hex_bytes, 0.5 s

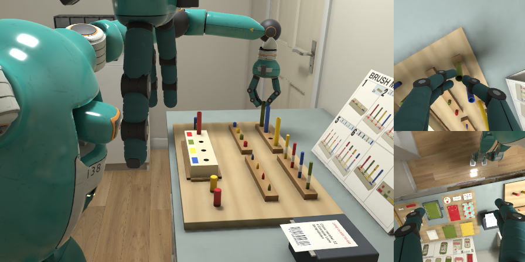R -44 120 336, 0 100 0, 4 0 100, 126, tips 0 -75 146, 12 74 147, -12 74 147. L 230 368 1181, 0 100 0, 91 0 -42, 11, tips 0 13 146, 12 -13 147, -12 -18 147. Base. Camera 493, 1 37 93, 100 -1 0

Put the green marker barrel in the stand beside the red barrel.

8008008008008008000008008008008008008008008008007DA7EC6AB800800800F1080080080080080E801800800800800800800
